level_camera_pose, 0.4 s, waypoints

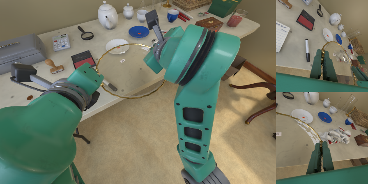R 59 228 313, -11 52 85, 68 -58 45, 7. L -144 228 196, -10 49 86, 77 -51 38, 7. Base. Camera 572, 0 88 47, 100 0 0
R515557328489552585568442545007 L464557299490549586577449538007 B500500500

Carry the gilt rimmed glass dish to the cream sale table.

R509568354489552585568442545000 L459568325490549587576448538000
